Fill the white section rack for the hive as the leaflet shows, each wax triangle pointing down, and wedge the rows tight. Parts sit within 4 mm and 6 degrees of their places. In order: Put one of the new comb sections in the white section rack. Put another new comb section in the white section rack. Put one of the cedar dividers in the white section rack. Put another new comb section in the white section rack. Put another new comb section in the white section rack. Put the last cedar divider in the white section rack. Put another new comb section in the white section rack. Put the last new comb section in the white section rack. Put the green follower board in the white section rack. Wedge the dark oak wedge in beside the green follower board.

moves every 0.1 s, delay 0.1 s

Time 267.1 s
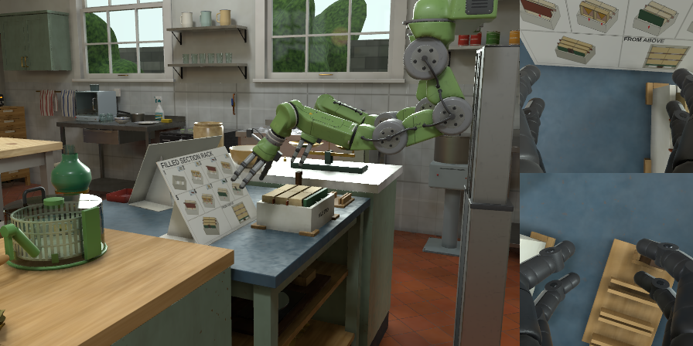C511 R538585776458590507520501598058t518463647i518536647m482537647r482463647e619542718 L490580652448582523541500591126t518571647i518429646m482426646r482574647e593542609

R500500542501519499500
R500504537501517500500
R500511525501512500500
R501517513501507500500
R501513504
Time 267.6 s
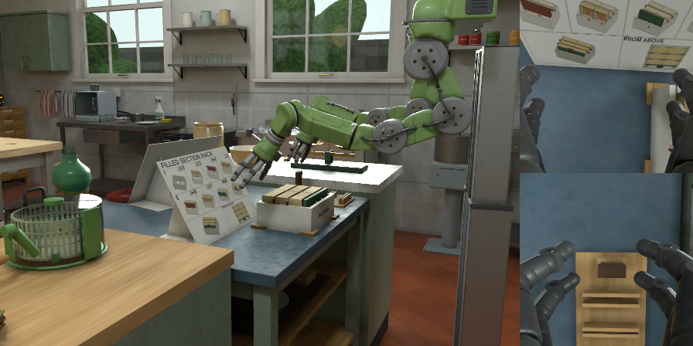C511 R537589792462591517543501590058t518463647i518536647m482537647r482463647e614541725 L490580652448582523541500591126t518571647i518429646m482426646r482574647e593542609

R501505499
hold
R500499498501500500500
R500499499
hold
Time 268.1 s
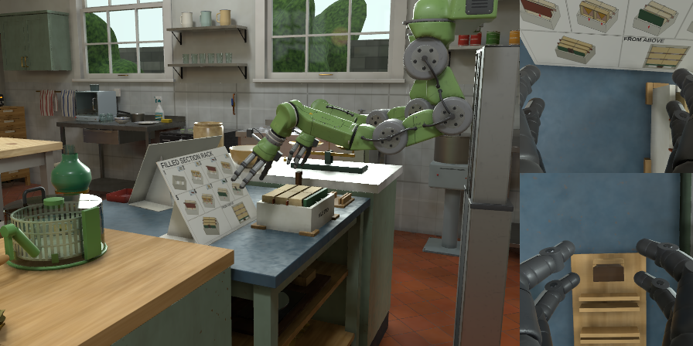C511 R537591792462591518544500590058t518463647i518536647m482537647r482463647e614541725 L490580652448582523541500591126t518571647i518429646m482426646r482574647e593542609

hold
hold
R502510499
R502520500
R502524500
R501519500
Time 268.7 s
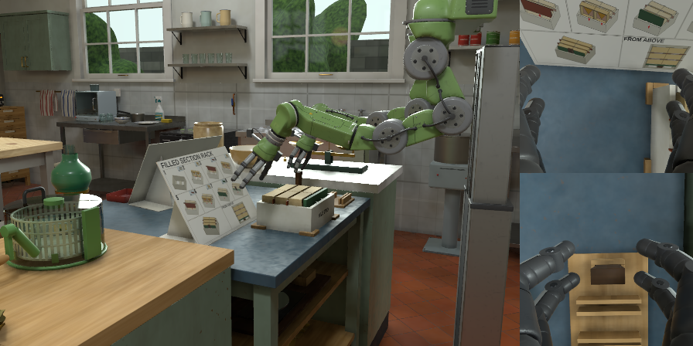C511 R538597793462591518544500590058t518463647i518536647m482537647r482463647e614544725 L490580652448582523541500591126t518571647i518429646m482426646r482574647e593542609

R501512499
hold
R501499499
hold
hold
